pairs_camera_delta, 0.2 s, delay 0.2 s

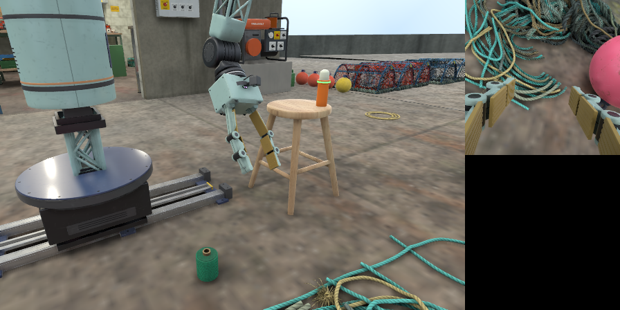R 71 19 760, 31 92 -25, -75 7 -66, 92. Camera 740, -1 -93 -37

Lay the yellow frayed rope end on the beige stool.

position x=+48 y=+82 z=+36 rotation rx=+0.6 ry=-0.5 rz=-4.6 grip=-44
